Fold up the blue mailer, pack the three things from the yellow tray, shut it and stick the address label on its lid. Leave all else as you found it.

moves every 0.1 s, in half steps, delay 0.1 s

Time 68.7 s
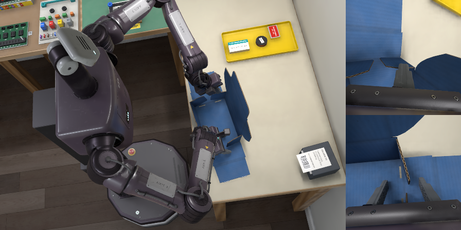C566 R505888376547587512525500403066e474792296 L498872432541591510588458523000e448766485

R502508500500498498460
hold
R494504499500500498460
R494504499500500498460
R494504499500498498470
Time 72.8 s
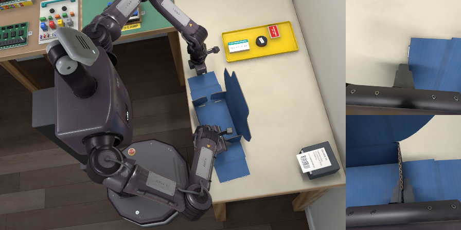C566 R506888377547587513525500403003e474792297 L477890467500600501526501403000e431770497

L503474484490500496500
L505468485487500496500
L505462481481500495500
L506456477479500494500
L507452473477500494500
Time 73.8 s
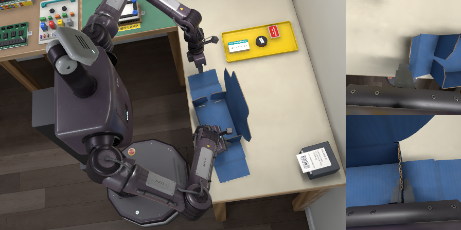C566 R506888377547587513525501403003e474792297 L479869457507597475525475407000e418764504

L500490500
L490518533
L483544552e487504504
L483562554
L489570543
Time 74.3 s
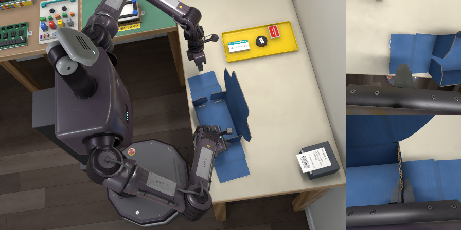C566 R506888377547587513525500403003e474792297 L478873463507597475525474407000e416765504

L491570527
L496562511
L498548500
L501526496
hold
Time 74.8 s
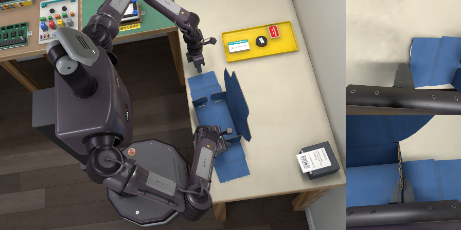C566 R506888377547587513525500403003e474792297 L476890468506597475525474407000e420771502

hold
hold
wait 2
L499498496
L499496496
hold
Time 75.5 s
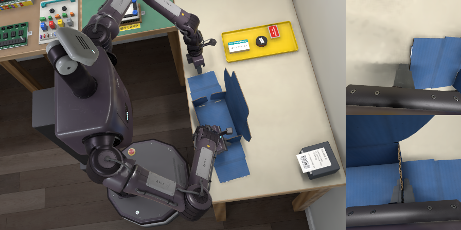C566 R506888377547587513525500403003e474792297 L476890468507597475525474407000e420771502

L500498498
hold
L500500498502500500500
L500500498513500504500
L498498498527500509500
L500498498533500510500
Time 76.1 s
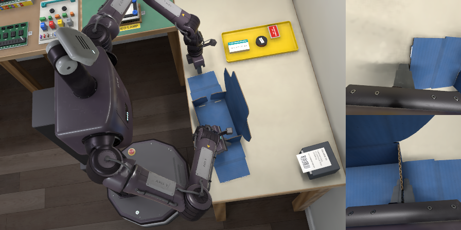C566 R506888377547587513525500403003e474792297 L476890468505598482526481405000e423770501

L500500498531500507500
L500506498520500503500
L498512500e522502488
Le513500492
L500504500
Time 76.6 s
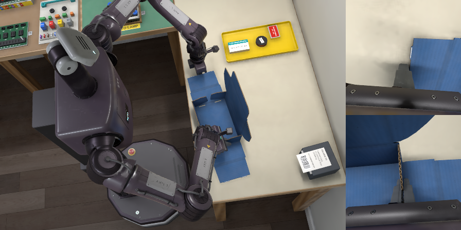C566 R506888377547587513525500403003e474792297 L476891468500600500526500403000e430771497

hold
hold
L502502488
L506502479
L506500479
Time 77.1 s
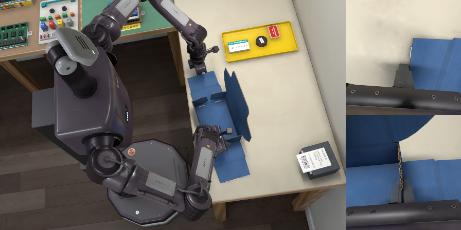C566 R506888377547587513525500403003e474792297 L477891467500600500526500404000e431771497

L503498484
L503494482498502500500
L503490482
L505484483
L505480483492500499500
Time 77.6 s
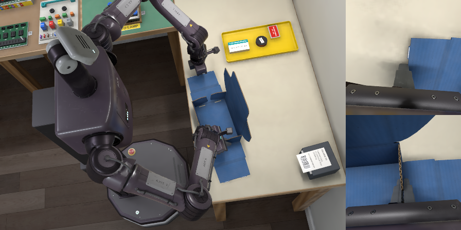C566 R506888377547587513525500403003e474792297 L477889466500600501526501403000e432770497

L505474483489500496500
L505470483485500495500
L505464481481500495500
L506458477479502494500
L506454475477500494500
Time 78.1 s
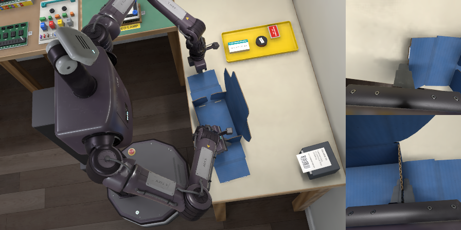C566 R506888377547587513525500403003e474792297 L478881463503599488526488404000e424767501

L507452471475500494500
L508450467481500495500
L508450463490500496500
L509456461
L507466469
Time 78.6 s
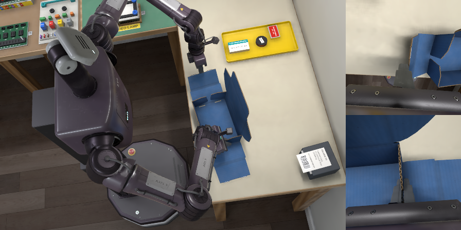C566 R506888377547587513525500403003e474792297 L480868455507597475525474407000e418764503

L500490500
L490518535
L485544554
L485562554
L489570543e511514496
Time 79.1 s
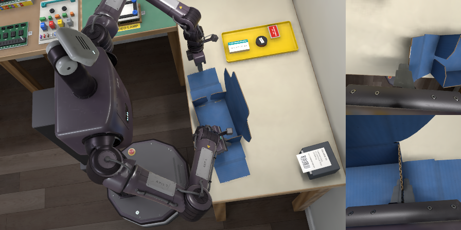C566 R506888377547587513525500403003e474792297 L477875464507597475525474407000e416766504

L491570527
L496560511
L498548500
L501526496
hold
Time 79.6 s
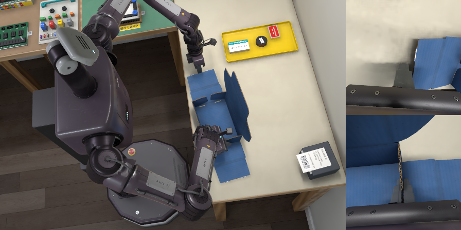C566 R506888377547587513525500403003e474792297 L476890467507597475525474407000e420770502

hold
hold
L503500484
L507498473496500499500
L507484471479500494500
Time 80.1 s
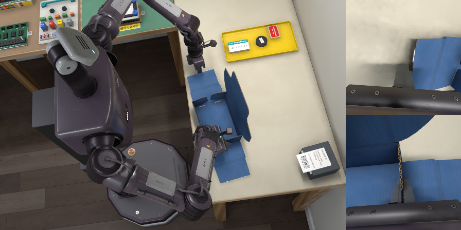C566 R506888377547587513525500403003e474792297 L477890465507596474525473407000e421771502

L507468473461500489540
L511442459454500484540
L515424448456498484540
L517432446468494484540
L518454454482492485540
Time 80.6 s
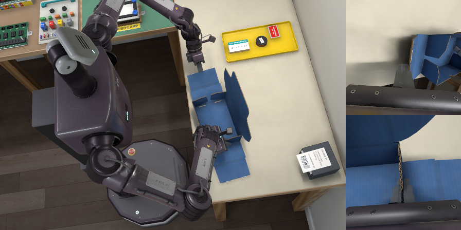C566 R506888377547587513525500403003e474792297 L480875454519580443521440423009e410769505

L515470460502492488540
L518478456516492490540
L517484458514490490538
L518488456508490489500
L519494448504492489500e521504495
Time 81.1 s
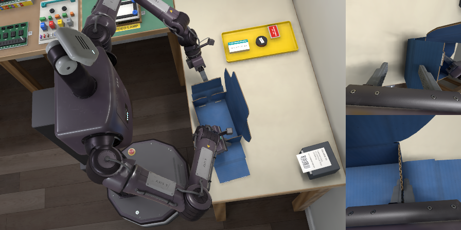C566 R506888376547587513525500403003e474792297 L485869444532581450522443421076e408769506

L522498441504492487475
L521504447504490487500
L518510456504488487500
L515512460506492489500
L513512462511494494500
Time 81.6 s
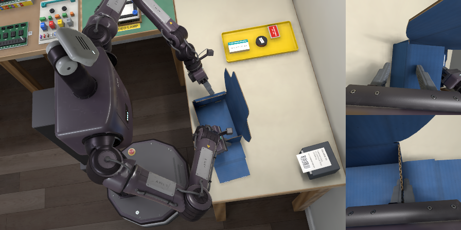C566 R506888376547587512525500403003e474792297 L490871431545578457522443421050e414772504

L512508466515496496500
L510504467518498499494
L504510474528498503500
L503516482535498506496
L501518492535500506500
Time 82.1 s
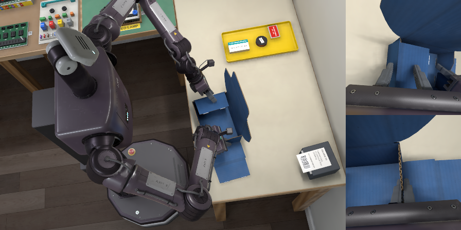C566 R506888376547587512525500403003e474792297 L492873425546585476525462411041e427775499

L501520494534500506500e566508460
L498526498531500507500e567508454
L498530500531500507500
L498536502531502509500
L498538502527502509500
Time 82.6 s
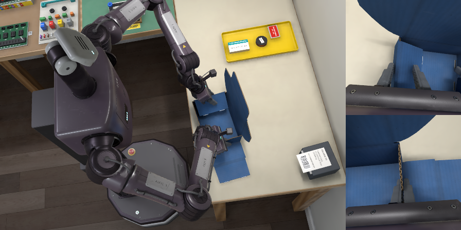C566 R506888376547587512525500403003e474792297 L492877424542591502526490404040e442777488

L500538502519500505500
L500536502511500504460
L498534502
L498528502
L497514506
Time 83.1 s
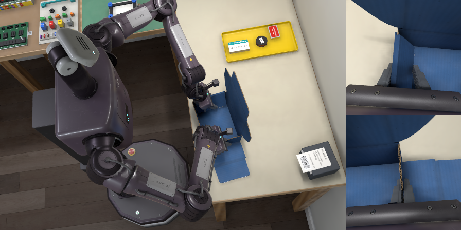C566 R506888376547587512525500403003e474792297 L492886425539591510526500403038e447782481

L496504510
L498500502
L501500496
L501500496
L501498496
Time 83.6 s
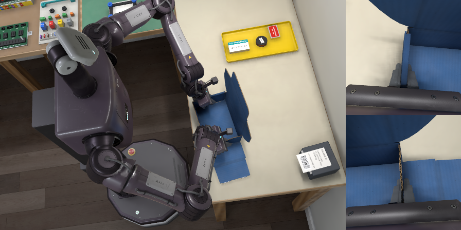C566 R506888376547587512525500403003e474792297 L491887428539591510526500403009e445782483

L500498498
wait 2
R495510495 L501500496
R495504495500498498538 L501504496
L501508496
R492498497 L500512498
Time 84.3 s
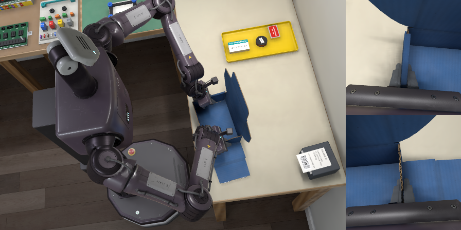C566 R506888376547587512525500403003e474792297 L491887428539591510526500403009e445782483

R475468494 L500516498
R458434487500498498487e497480471 L498518498
R461422479500498502500e497474467
R475434467498500510500e495476467
R504462442494500525500e494470464
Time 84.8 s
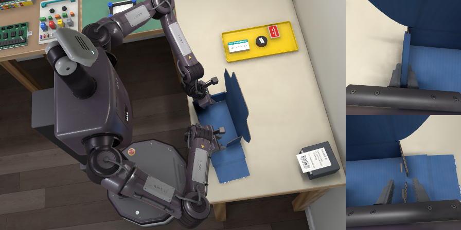C566 R497874371545589512526501403025e473788289 L491887428539591510525500403009e446782483

R528490418489500539500
R537510411489500539500
R534522417491500531500
R529532422494500525500
R527536425494500521500
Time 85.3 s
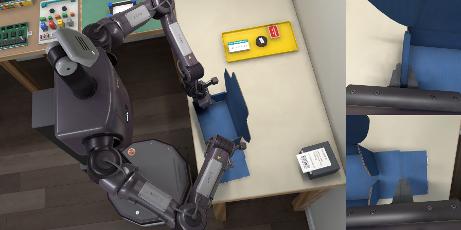C566 R506877349516599505526501403000e470782281 L491887428539591510525500403009e445782483

R526538427495500519500
R524538429495500519500e505500507
R519544446495500515500e508506515
R514548468497500508500e507516519
R504540487497500504500e505516517
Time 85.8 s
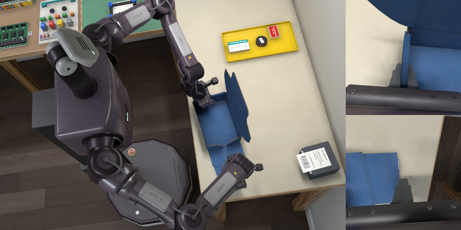C566 R512888334501600501526501403000e470784283 L491887428539591511525500403009e445781483

R501526496
hold
hold
R492506509
R489504516500502500500
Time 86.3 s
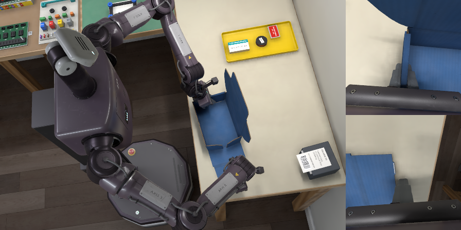C566 R512891333500600500526499403000e471785284 L491887428539591511525500403009e446782483

R487502518
R492500513
R495496507
R497492508502500500500
R497486508504500501500
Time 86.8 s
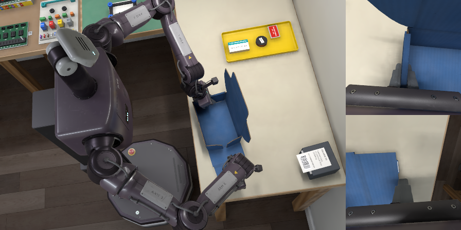C566 R511890335500600499525499403000e471785284 L491887428539591511525500403009e445782483

R496480510506500501500
R496474511510500502500
R496470511513500504500
R495464515517500505500
R495458519521498506500
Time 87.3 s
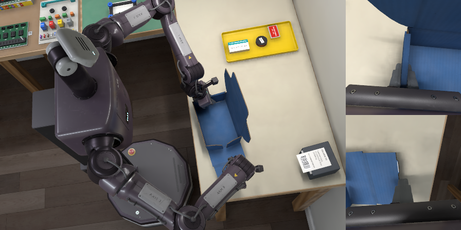C566 R510883336498600509524509403000e468783279 L491887428539591511525500403009e445782483

R494454523523498506500
R491450529523500506500
R490448535518500503500
R490450537510500502500e503482496
R489456539
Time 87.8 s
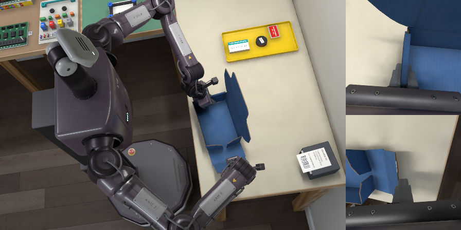C566 R508870343494597524524525406000e466779274 L491887428539591511525500403009e445782483

R490466533
R498492502
R508520467
R513544447
R513560445502500500500
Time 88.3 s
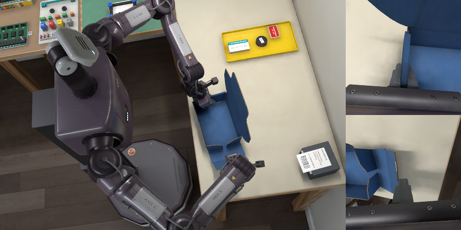C566 R509871340494597525524526406000e465779273 L491887428539591510525500403009e446782483

R512572455
R509572469
R504562487
R500550498
R498528502
